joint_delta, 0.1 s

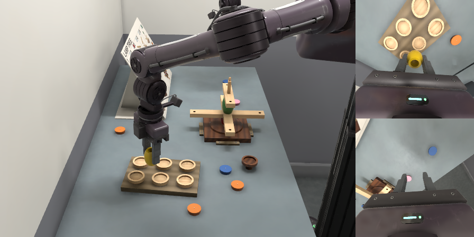R joints 106 66 -124 117 -70 -3 -16, 394 -299 171, 0 0 -100, -42 -91 0, 43. L joints 91 57 -116 89 -64 0 -8, 483 353 110, 1 0 -100, -77 64 0, 38. Torso joints 826. Base. Camera 166 1192 764, 24 -83 -51, -96 -28 1

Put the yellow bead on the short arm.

R501501501501498501500500 L534488506600464483603490 T499 B500500500
